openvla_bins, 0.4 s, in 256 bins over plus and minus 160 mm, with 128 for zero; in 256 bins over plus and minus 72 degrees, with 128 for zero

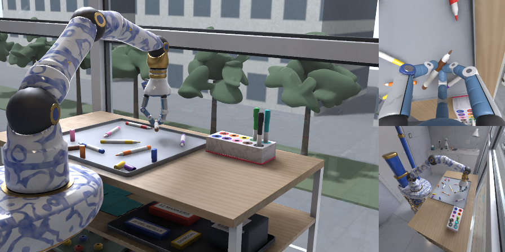R -107 -16 1553, -1 98 18, 100 -1 10, 6, tips 0 -17 145, 5 6 143, -6 6 143. Base. Camera 1222, 2 -97 -25

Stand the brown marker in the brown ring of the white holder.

163 102 91 110 67 100 10 128 128 128 128 128 128 128 128 128 128 128 128
